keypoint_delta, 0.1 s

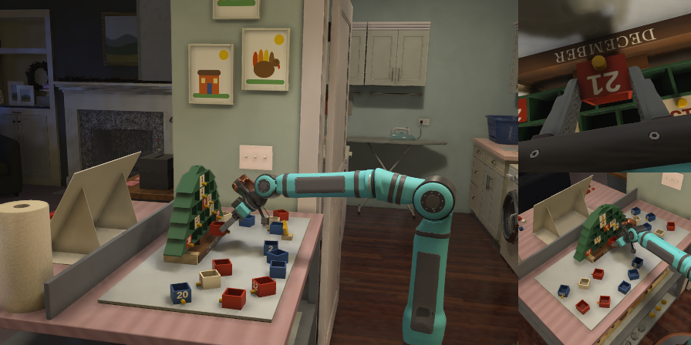R -112 539 1745, -68 71 16, -23 0 -97, 50. Base. Camera 638, 0 19 98, 100 -2 0

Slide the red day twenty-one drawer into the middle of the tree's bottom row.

R496500504495499490501499501 B500500500
